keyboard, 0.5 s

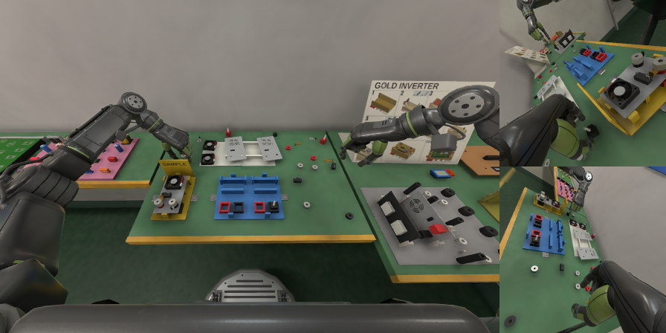R 296 354 323, 0 100 0, -83 0 56, 19, tips 15 23 124, 15 71 125, 6 43 74, -10 40 66, -22 39 60. L -253 462 422, 0 100 -1, -98 0 19, 21, tips 15 -22 125, 15 -72 125, 6 -43 74, -10 -40 66, -22 -39 60. Base. Head 0 50. Camera 500, 0 77 64, 100 0 0

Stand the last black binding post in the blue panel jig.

R> x1 L> f17
